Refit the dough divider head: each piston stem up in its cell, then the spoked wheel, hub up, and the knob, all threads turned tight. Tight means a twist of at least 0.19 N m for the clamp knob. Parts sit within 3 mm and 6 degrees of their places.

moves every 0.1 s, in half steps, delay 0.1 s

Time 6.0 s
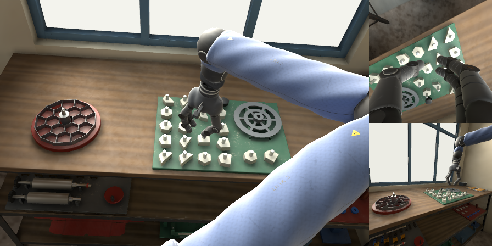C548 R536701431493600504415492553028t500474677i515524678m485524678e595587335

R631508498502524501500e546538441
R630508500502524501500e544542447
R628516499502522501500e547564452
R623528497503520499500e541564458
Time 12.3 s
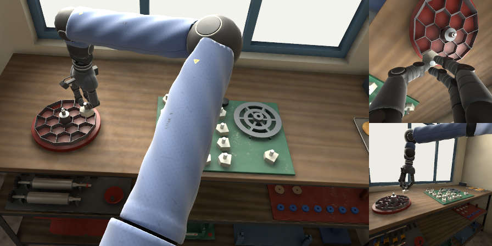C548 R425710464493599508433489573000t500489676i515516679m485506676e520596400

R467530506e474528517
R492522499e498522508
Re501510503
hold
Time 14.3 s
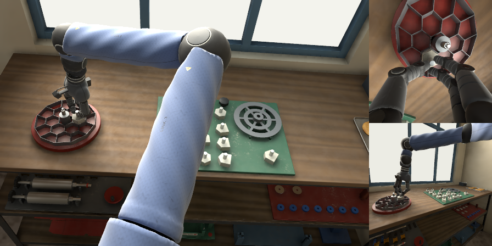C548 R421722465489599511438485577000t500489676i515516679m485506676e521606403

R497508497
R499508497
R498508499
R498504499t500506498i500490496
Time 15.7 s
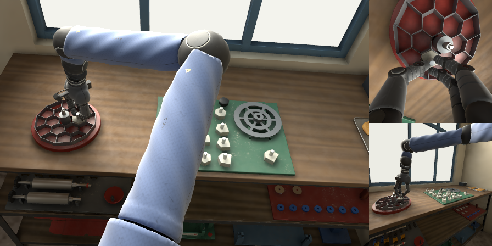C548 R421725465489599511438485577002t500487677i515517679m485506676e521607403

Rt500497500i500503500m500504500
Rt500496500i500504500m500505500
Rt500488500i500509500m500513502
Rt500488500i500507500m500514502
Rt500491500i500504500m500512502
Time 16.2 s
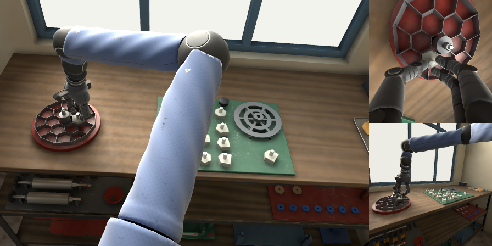C548 R421725465489599511438485577021t500477677i515524679m485517677e521607403

R499498497m500507501
R499496497i500499499m500504500
R501476498
R504452499
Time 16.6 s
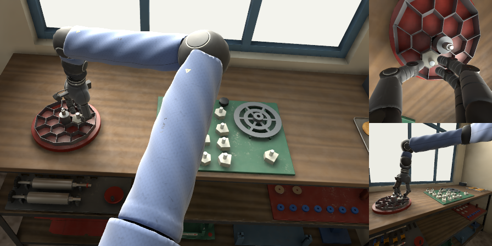C548 R421723464489599511438485577028t500474677i515524678m485524678e521607403

R539446504
R583458510501498498500e559476473
R619472515e578484466
R629484516499498497500e583492464
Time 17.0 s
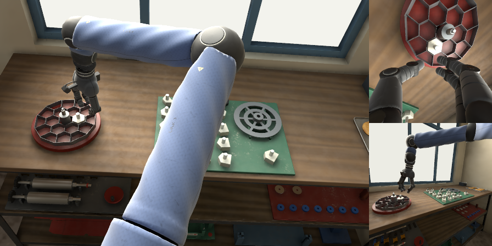C548 R436714467489599511437484576028t500474677i515524678m485524678e532601397

R631494517e581500463
R629496518499498497500e575500463
R629496518e571502462
R629496518499498497500e569506461
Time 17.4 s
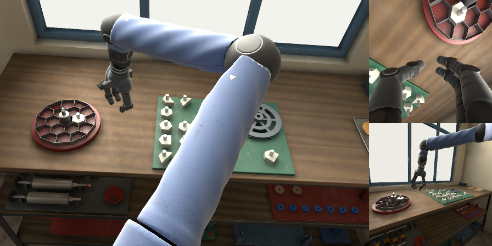C548 R464714471490599510436486575028t500474677i515524678m485524678e549600389

R631498517e565508462
R631498517501496498500e558504462
R631496519e551502464
R629496518499498497500e546504467
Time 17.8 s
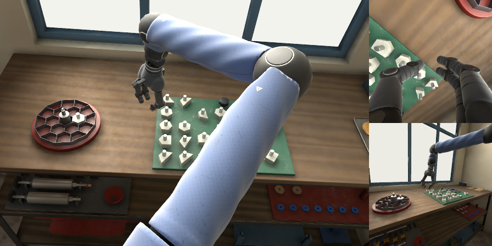C548 R492714474490599510434486574028t500474677i515524678m485524678e562600380

R629496516499498497500e541506471
R629498516e538508472
R631496517501498496500e533508475
R631496519501498496500e528508478
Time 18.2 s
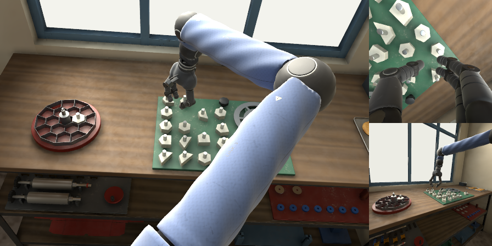C548 R520714478491599509433487573028t500474677i515524678m485524678e571601373

R629496518e522510484
R629498518501498498500e516510488
R619502515
R605506515501498496500
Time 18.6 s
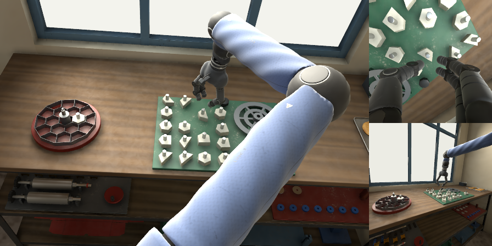C548 R547714482491599508432488572028t500474677i515524678m485524678e576602369

R577512510
R549518505
R521516500
R504506499
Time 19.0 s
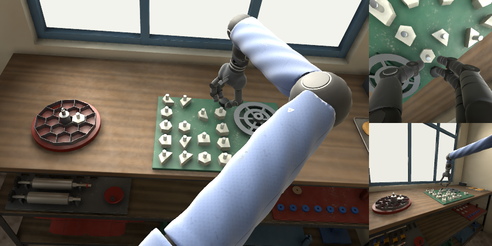C548 R559718484492599508431488572028t500474677i515524678m485524678e577605369

hold
hold
hold
hold
R499510497t500505500i500496500m500496500
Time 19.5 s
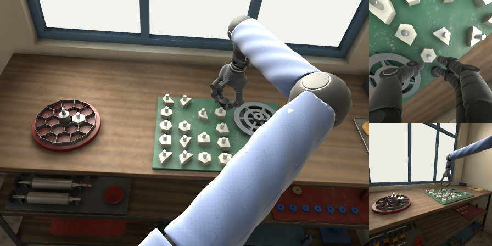C548 R559718484492599509431488572028t500474677i515524678m485524678e577605369

R499524497498500499500e500538513
R499532496t500505500i500496500
R499530497t500505500i500496500m500496500
R497518497t500505500i500496500m500496500
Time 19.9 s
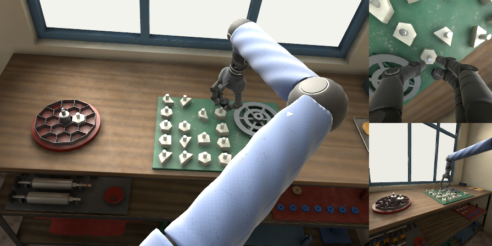C548 R559724484492599508431489572020t500478677i515520678m485521678e578611370

R497508497t500505500i500496500m500496500
Rt500505500i500496500m500496500
Rt500505500i500496500m500496500
Rt500505500i500496500m500496500
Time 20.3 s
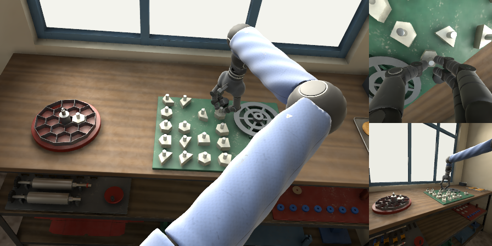C548 R559726484492599508431489572009t500484677i515516678m485516678e578612370

Rt500500499i500501500m500496500
Rt500499500i500501500m500496501
Rm500496501
Rm500495500
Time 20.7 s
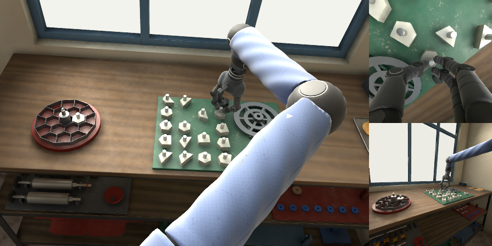C548 R559726484492599508431489572007t500485677i515517678m485511679e578612370

Rt500502499i500498499m500498499
Rt500506498i500495499m500497498
R498492499t500509497i500493498m500496498
R496474499i500493498m500496498
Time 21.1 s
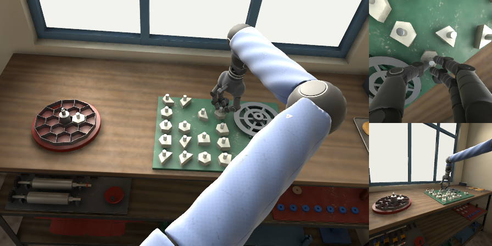C548 R559726484492599508431489572002t500487676i515516678m485508677e578612370

R492450498i500492497
R466426495500498500500m500498499
R435418494500494500500
R399436493500492500500e472468516
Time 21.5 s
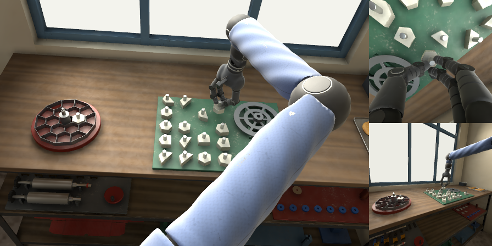C548 R553713483492599508430489570000t500488676i515516678m485505676e577606369

R377464492498492499500e460470525
R365484490498494499500e456478532
R362492492500492500500e455488536
R363496490499492502500e455494536
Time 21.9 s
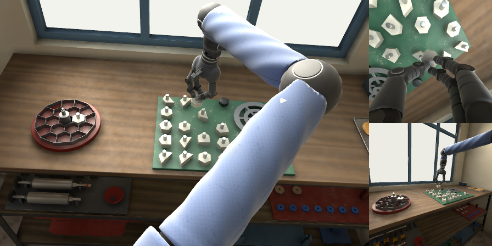C548 R526709482493599508426489567000t500488676i515516678m485504676e569599374

R363496488499492502500
R363496490499490502500
R365496490499490502500e444504543
R363496490500490500500e438500543
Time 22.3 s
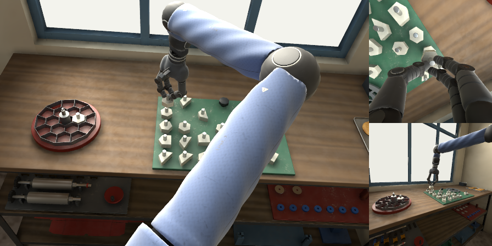C548 R498709480492599507422489562000t500488676i515516678m485504676e559598382

R363496490500492500500e433500544
R363498490499492502500e432504543
R365498490499490502500e428504542
R365498490500490500500e421506542
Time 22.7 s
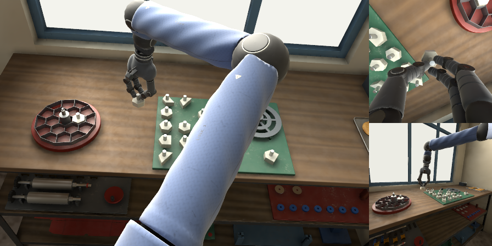C548 R469709478491599506418490557000t500488676i515516678m485504676e544597390

R363496490500492500500e418506541
R363496490499492502500e414506540
R362496492501492503500e411504536
R365500490502492501500
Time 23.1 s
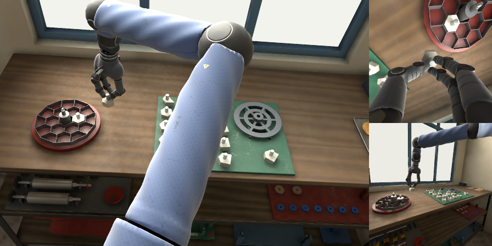C548 R441709477491599505415489552000t500488676i515516678m485504676e526597398

R367506489500492500500
R379514491500492500500
R399522493e423522524
R437532494e453524516
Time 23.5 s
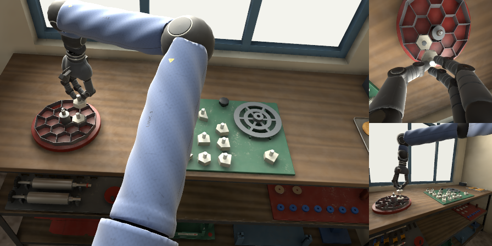C548 R416712476491599505412490547000t500488676i515516678m485504676e507600404

R472536497501498503500
R494526498
R499508497
hold
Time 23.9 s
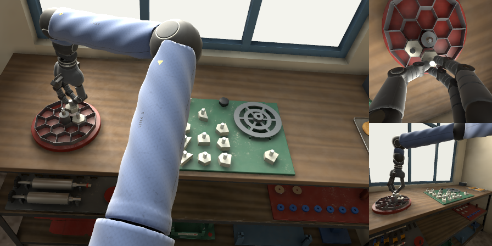C548 R412718475490599505412489547000t500488676i515516678m485504676e505604406

hold
Ri500491497
hold
R501498498
R503498499
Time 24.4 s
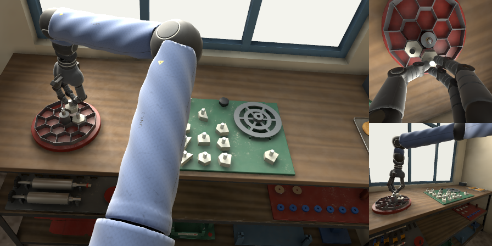C548 R412718475490599505412489546000t500488676i515516678m485504676e505604406

R501498498
hold
hold
R499500497500498500500
R501502496499496502500
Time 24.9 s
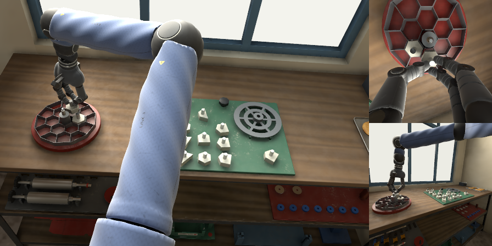C548 R413718475490599505412489546000t500488676i515516678m485504676e506604406

R502506494
R501508496
R497510497499500502500
R496510499
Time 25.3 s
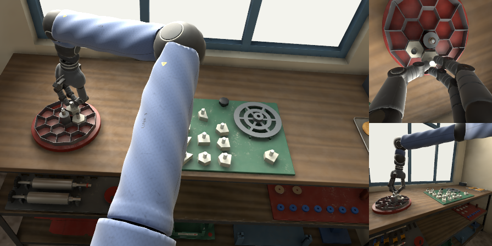C548 R413720475489599504411488545000t500488676i515516678m485504676e507605406

R499510497
R499508497
R499508497
R498508499
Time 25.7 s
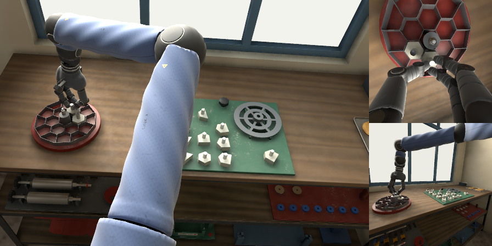C548 R413723475488599504412487545000t500488676i515516678m485504676e507607406

R498508499
R497506497
R497504497
R499502497
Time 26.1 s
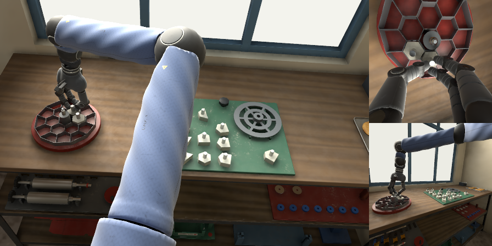C548 R413724475488599504412487545000t500488676i515516678m485504676e507608407

hold
hold
R498498499t500505498i500490496
hold
hold
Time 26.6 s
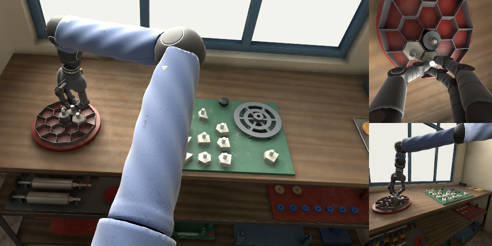C548 R413724475488599504412487545000t500488676i515515678m485504676e507608407

R499498497
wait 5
Rt500502499i500495498
Rt500499500i500499500
Rt500498500i500501500m500502500
Rt500497500i500503500m500503500
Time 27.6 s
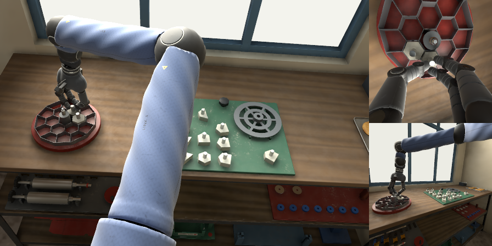C548 R413724475488599504412487545001t500487676i515516678m485504676e507608407

Rt500496500i500504500m500505500
Rt500492500i500508500m500512501
Rt500490500i500510500m500516502
Ri500506500m500514502
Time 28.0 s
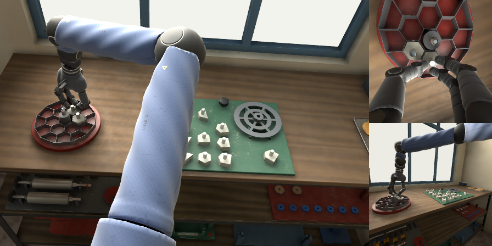C548 R413725475488599504412487545013t500481676i515522678m485512676e507608407

Rt500495500i500501499m500509501
Ri500498500
R499486497m500502500
R499464497i500499500
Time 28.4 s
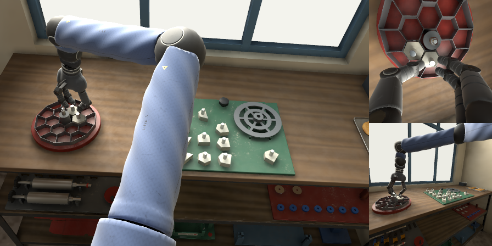C548 R413724475488599504412487545027t500474676i515525678m485523677e508608407

R521452498
R562454503
R601466507501498498500e571478476
R619480509e581480471
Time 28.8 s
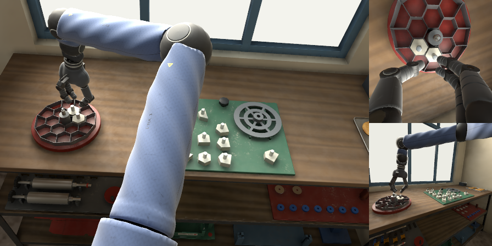C548 R422716475488599505412487545027t500474676i515524678m485524678e517603403

R623488508501498498500
R623496508501498498500
R623498508e577500470
R623498508501498498500e571498468
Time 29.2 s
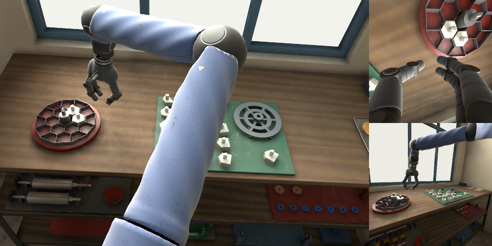C548 R448715477489599505411487543027t500474676i515524678m485524678e535601396

R623496508e567500469
R623496508499498497500e560500469
R625498509e558502468
R623500510501498498500e556506470
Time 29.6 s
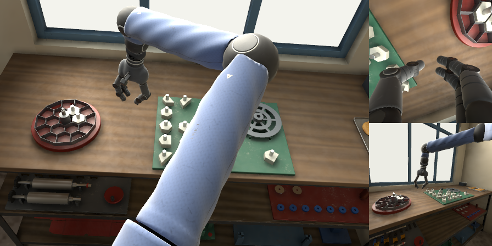C548 R475714479489599505410488542027t500474676i515524678m485524678e549600389

R617502508501498498500e551510472
R603504508501498498500e539508477
R578510504
R549516503
